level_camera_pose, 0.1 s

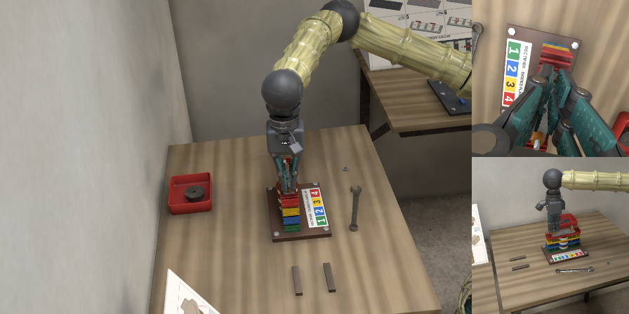R 33 808 1079, -1 100 0, -100 -1 5, 6. Camera 951, -6 56 83, 99 11 0
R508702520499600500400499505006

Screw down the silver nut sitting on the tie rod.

R508702520500600500412500548000
